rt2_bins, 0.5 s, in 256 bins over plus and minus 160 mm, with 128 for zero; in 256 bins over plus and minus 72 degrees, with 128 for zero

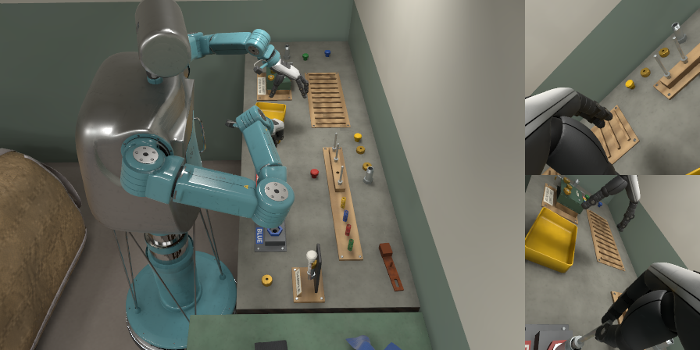R 370 111 160, 5 7 -100, 61 79 9, 0, tips 15 39 124, 16 56 125, 6 44 64. L 429 380 168, 0 0 -100, -100 0 0, 96, tips 15 12 123, 21 -106 124, 4 -106 125. Base. Camera 339 -998 1139, 0 71 -71, 100 -1 -1

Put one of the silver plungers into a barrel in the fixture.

0 128 128 124 128 128 128 255 128 128 128 128 128 128 128 128 128 128 128 128 128 128 128 0 128 128 128 128 128 128 128 128 128 128 128 128
